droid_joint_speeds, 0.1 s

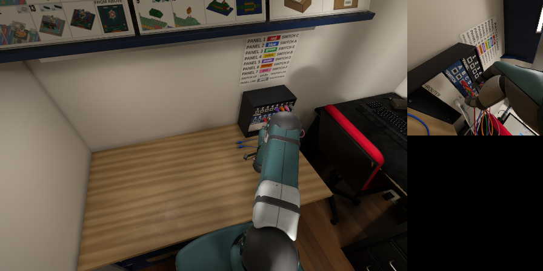R joints 33 76 96 -86 -11, 618 -354 949, 64 -55 -54, 54 -18 82, 13, tips 14 27 124, 16 67 126, 6 43 74. Torso joints 787. Base. Head -15 49. Camera 15 153 1737, 64 -17 -75, -26 -97 0

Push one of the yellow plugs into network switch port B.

[0.03, -0.62, 0.55, 1.24, -0.34, 0.86, 0.000, 0.000, 0.000, 0.000, 0.000, 0.000, 0.000, 0.000, 0.000, 0.000, 0.000, 0.000, 0.00, 0.00, 0.00]
